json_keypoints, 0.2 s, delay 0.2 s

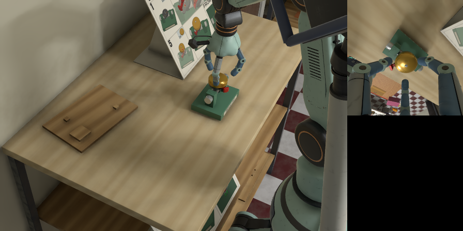R 300 -210 120, 0 0 -100, 7 -100 0, 64, tips 0 -40 146, 34 20 147, -35 20 146. Base. Camera 2 884 1031, 27 -67 -70, -92 -40 3
{"arm": {"points": [299.9, -209.3, 239.7, 297.4, -167.9, 119.6, 303.5, -251.4, 119.8], "thumb": [0.0, -39.8, 146.5], "index": [34.2, 19.7, 146.7], "middle": [-34.8, 20.3, 146.4]}, "base": [0.0, 0.0, 0.000]}

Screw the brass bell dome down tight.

{"arm": {"points": [300.7, -209.4, 231.1, 284.6, -171.7, 110.9, 317.3, -248.6, 111.4], "thumb": [0.0, -40.1, 146.3], "index": [34.7, 19.5, 146.4], "middle": [-34.9, 20.3, 146.3]}}
